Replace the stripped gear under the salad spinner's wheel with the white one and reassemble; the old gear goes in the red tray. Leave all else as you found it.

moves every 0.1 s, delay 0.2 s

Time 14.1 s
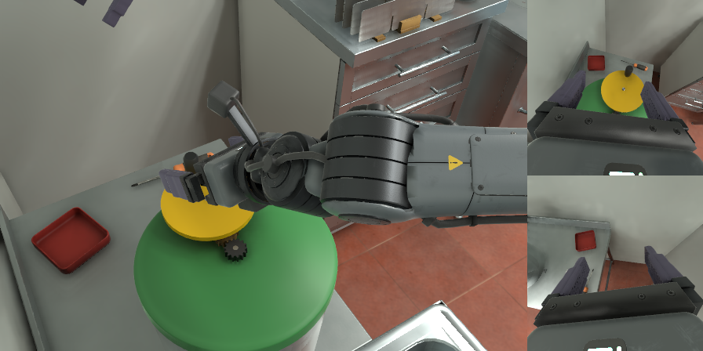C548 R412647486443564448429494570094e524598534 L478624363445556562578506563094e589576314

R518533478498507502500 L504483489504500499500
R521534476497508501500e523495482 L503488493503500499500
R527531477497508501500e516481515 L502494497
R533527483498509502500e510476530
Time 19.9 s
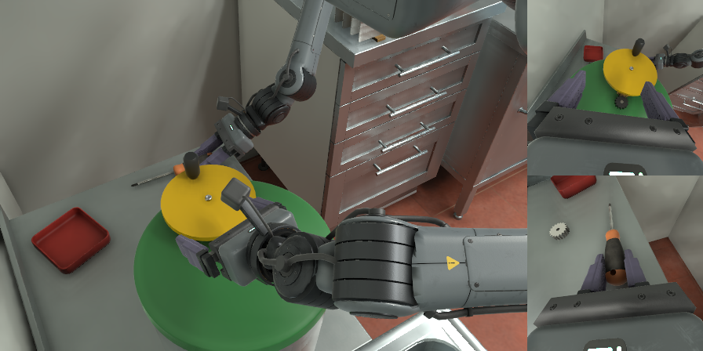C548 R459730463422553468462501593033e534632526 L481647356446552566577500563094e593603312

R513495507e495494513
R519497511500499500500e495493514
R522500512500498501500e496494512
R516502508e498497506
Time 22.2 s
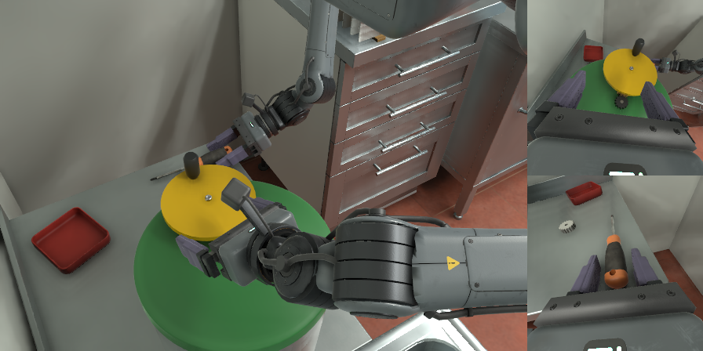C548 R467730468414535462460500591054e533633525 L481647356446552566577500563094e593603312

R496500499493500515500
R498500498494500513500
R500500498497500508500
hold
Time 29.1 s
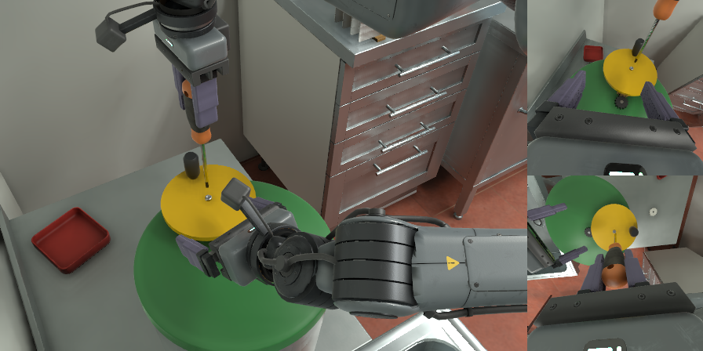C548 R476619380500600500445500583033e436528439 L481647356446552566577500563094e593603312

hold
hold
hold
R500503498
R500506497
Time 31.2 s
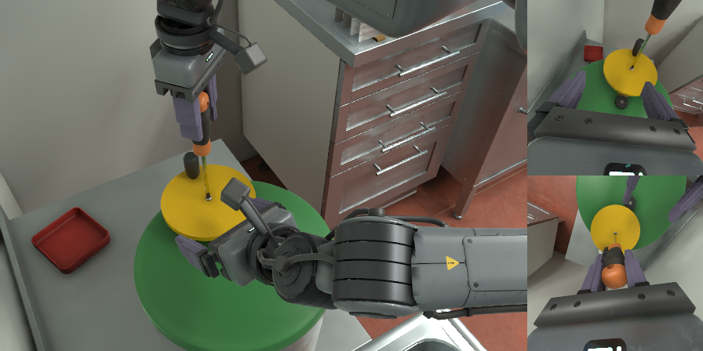C548 R476624380500600501473501404033e446516439 L481647356446552566577500563094e593603312

R500503500500469500500
hold
hold
hold
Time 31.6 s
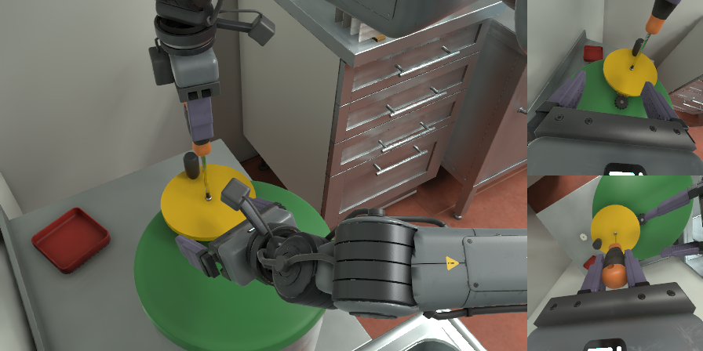C548 R476624380500600500530500405033e450512439 L481647356446552566577500563094e593603312

R500499501499500500500
R500496501499504500500
R500495500500525500500
R500497501500547500500
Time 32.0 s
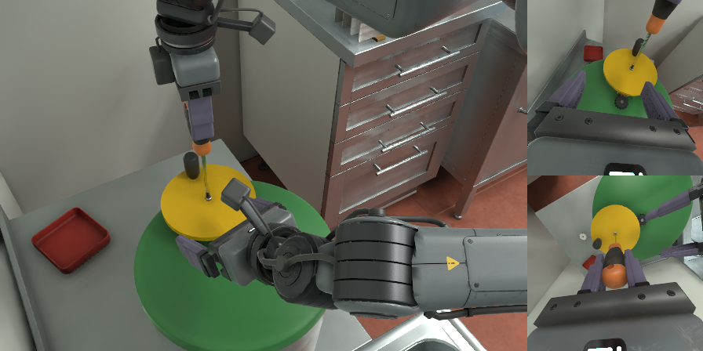C548 R476624380500600500530500404033e451512439 L481647356446552566577500563094e593603312

R500499500500556500500
R500500500500557500500e490511498
R501500500500557500500
R501500500500558500500
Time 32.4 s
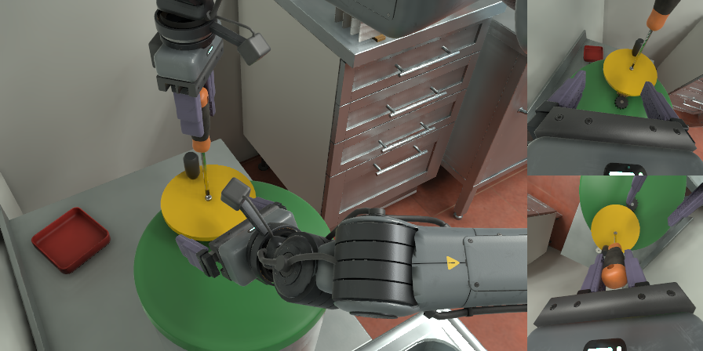C548 R476623380500600500461500408033e446515440 L481647356446552566577500563094e593603312

R500500499500558500500
R500500499500557500500e492511498
R501500500500558500500
R500500500500558500500
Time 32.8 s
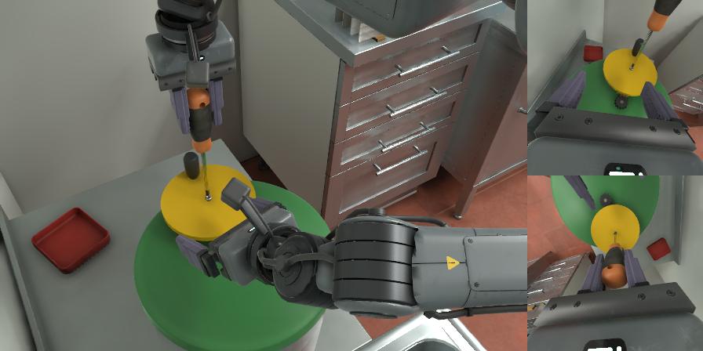C548 R476623380500600500404500472033e441521439 L481647356446552566577500563094e593603312

R500500500500558500500e492511498
R500500500500558500500 L500500500
R500500500500558500500
R500500499500557500500
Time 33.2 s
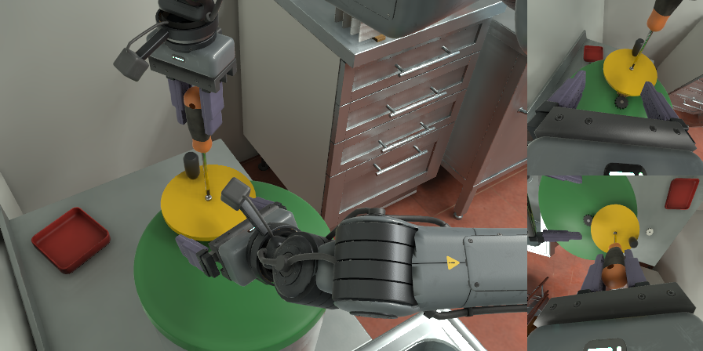C548 R476623380500600500418500558033e437526438 L481647356446552566577500563094e593603312

R500500498501558500500e500501499
R499500499501558500500e502497500
R499500501500558500500e499502500
R500500500500558500500e500498501
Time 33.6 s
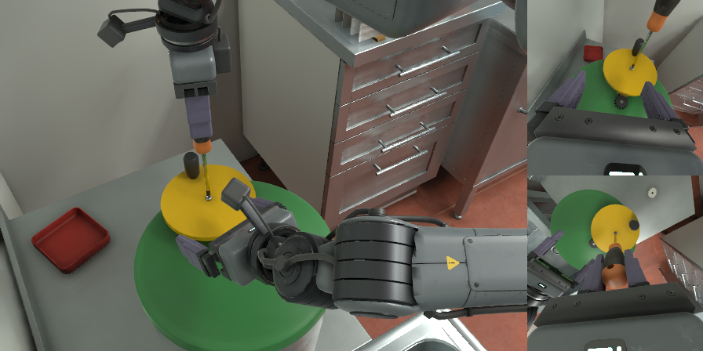C548 R476623379500600500494500600033e435530437 L481647356446552566577500563094e593603312

R500500501500558500500
R500499500500558500500e500500500
R500500500500557500500e502497501
R500500500500554500500
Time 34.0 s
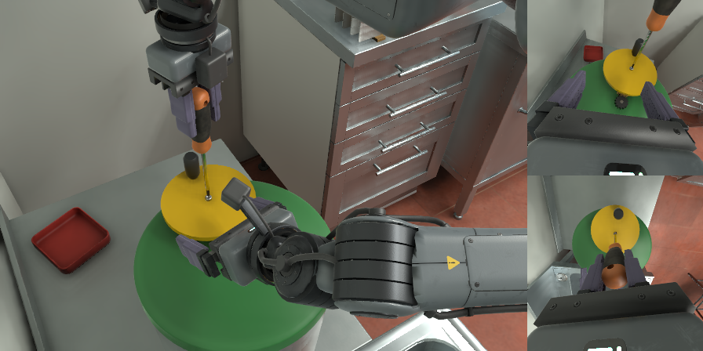C548 R476623380500600500574500567033e435530437 L481647356446552566577500563094e593603312

R501500501500533500500
R500499500500511500500
hold
hold
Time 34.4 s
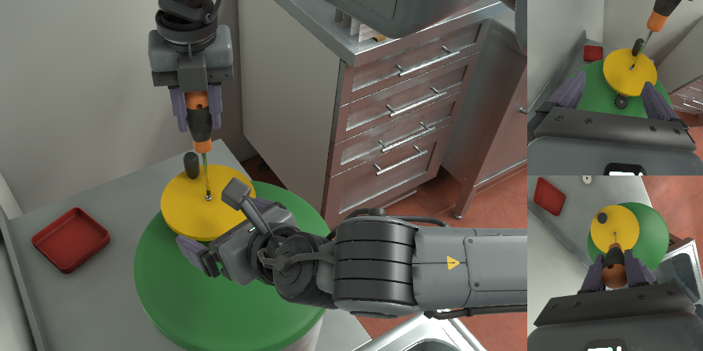C548 R476623380500600500599500511033e434531437 L481647356446552566577500563094e593603312

R499504500
R499507499500496500500
R500505499500475500500e504495499
R500503499500453500500e507489500
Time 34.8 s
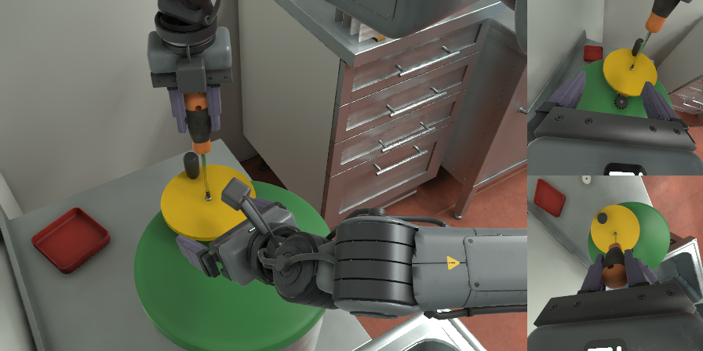C548 R476624380500600500599500511033e434532437 L481647356446552566577500563094e593603312

R500503500499444500500
R500503500499442500500e508488501
R500503500499441500500
R502503501499441501500
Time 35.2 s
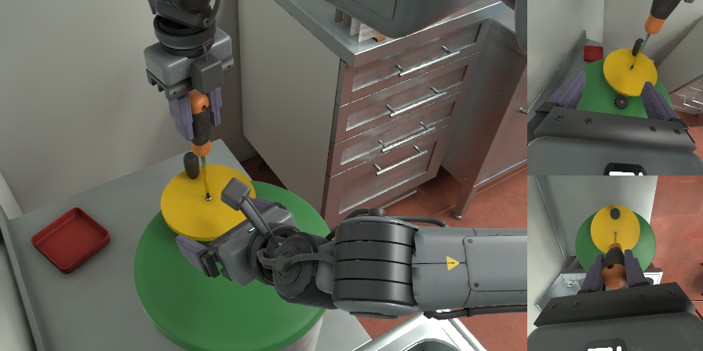C548 R475624379501600500569499572033e436528437 L481647356446552566577500563094e593603312

R502503501499441501500e511487500
R500503500500441500500
R500503500500442500500
R500503501499442500500e512487501
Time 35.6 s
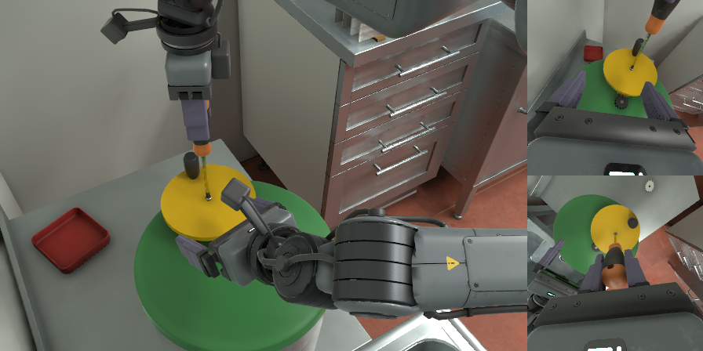C548 R476624379500600500487500599033e440522438 L481647356446552566577500563094e593603312

R500503501499441500500
R501503501499441501500
R501503501499441501500
R499503500500441500500e515488499
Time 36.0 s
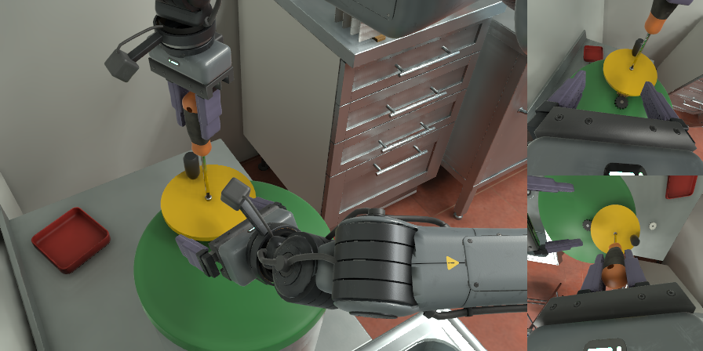C548 R476624379501600500415501552033e445517439 L481647356446552566577500563094e593603312

R499503500500442500500
R501503501499442501500
R501503501499441501500e517489499
R499503499500441500500
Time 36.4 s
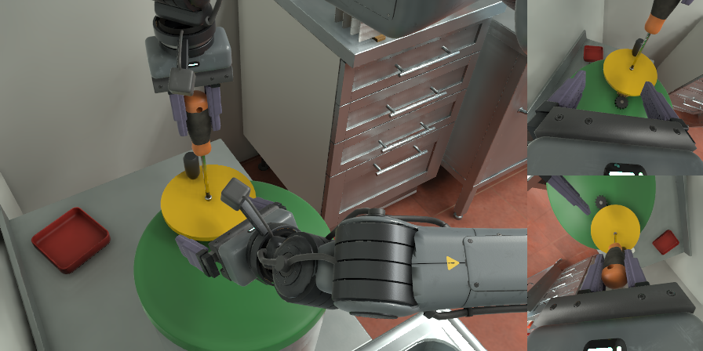C548 R476624379501600500406501466033e451512439 L481647356446552566577500563094e593603312

R499503499500441500500e518490498
R499503500499441500500
R501503500499442501500
R501503500499446501500
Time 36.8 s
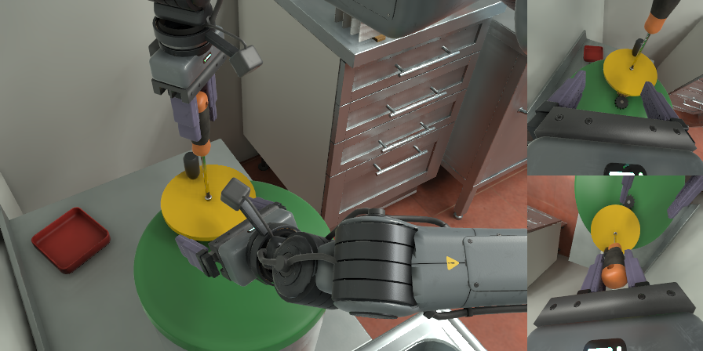C548 R475624379501600501468501405033e458507439 L481647356446552566577500563094e593603312

R499499500499466500500e504497502
R499496501499492500500e493501504
R499495501499522500500
R500498500500546500500
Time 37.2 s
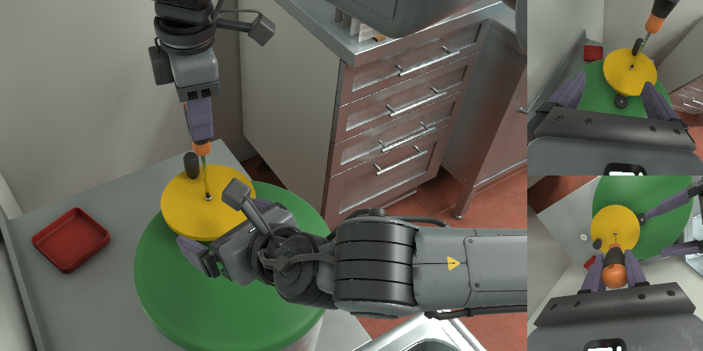C548 R475623380500600500529500404033e463504439 L481647356446552566577500563094e593603312

R501500500500556500500
R501500500500558500500
R501500500500558500500e487510499
R500500500500558500500
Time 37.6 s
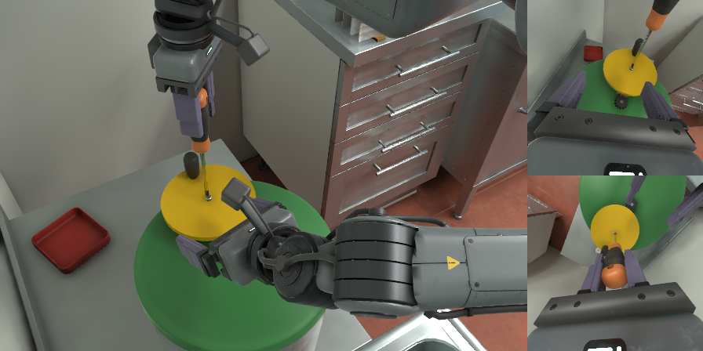C548 R476623380500600500461500408033e456507440 L481647356446552566577500563094e593603312

R500499500500558500500
R500500499501558500500
R500500498501557500500e490511497
R500500499500557500500
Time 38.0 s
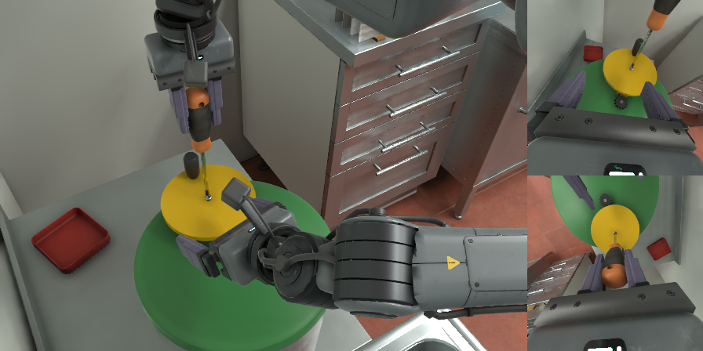C548 R476622380500600500404500473033e449512440 L481647356446552566577500563094e593603312

R501500500500558501500
R501500501500558501500e490511498
R500500500500558500500
R500500499500558500500e490511498
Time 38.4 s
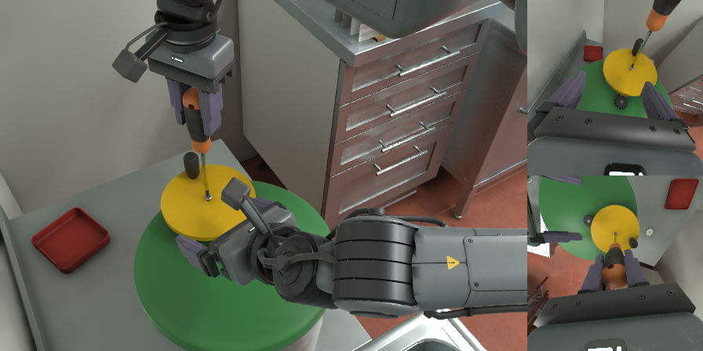C548 R476623379500600500418500558033e444518439 L481647356446552566577500563094e593603312

R500500500500558500500
R500500500500558500500
R500500499500557500500e494510499
R500500500500558500500e498504500
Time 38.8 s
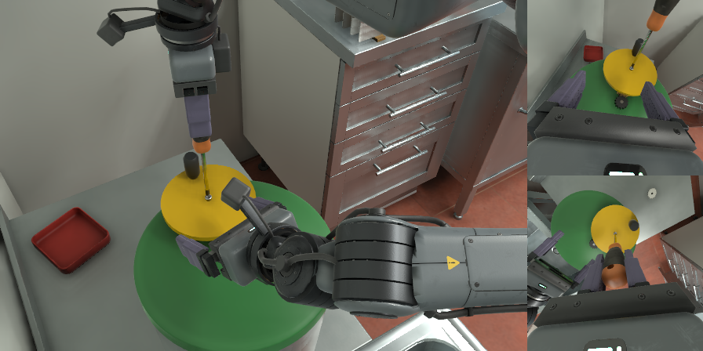C548 R476622379500600500494500600033e439523438 L481647356446552566577500563094e593603312

R500500501500558500500
R500500500500557500500e493510498
R500500499500558500500
R500500500500554500500
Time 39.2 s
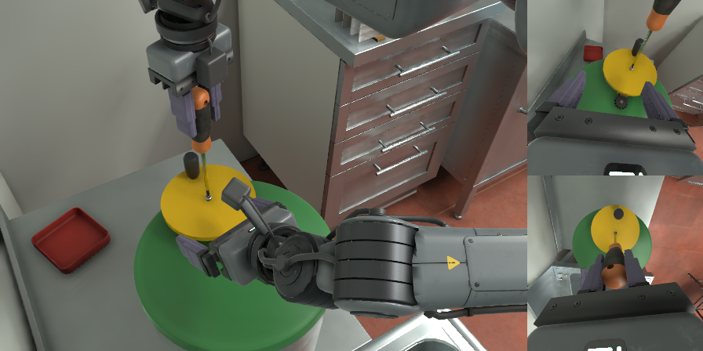C548 R476623379500600500574500567033e437527438 L481647356446552566577500563094e593603312

R500500501500533500500e497506500
R499500500500511500500
hold
R500499500
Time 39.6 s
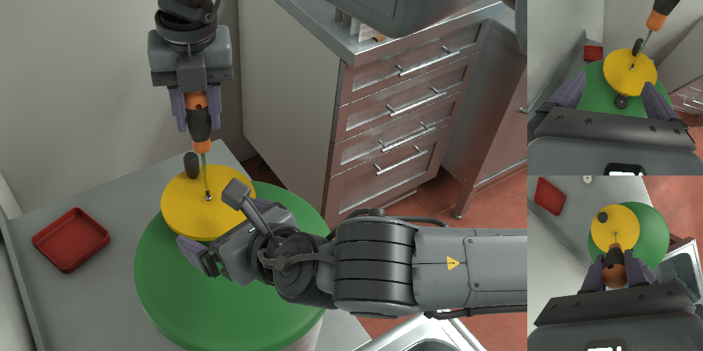C548 R476623379500600500599500511033e434532437 L481647356446552566577500563094e593603312

R500500500
R500503500
R501506500500496500500
R501504500500476500500
R501503500500454500500e505491501
